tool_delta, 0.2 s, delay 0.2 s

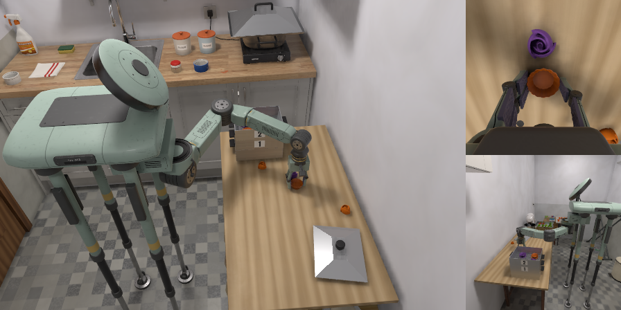R 236 1168 1119, 0 100 0, 100 0 5, 56. Base. Camera 1311, -3 66 75, 100 4 0

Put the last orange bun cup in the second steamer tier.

R505499461500500500498 B500500500
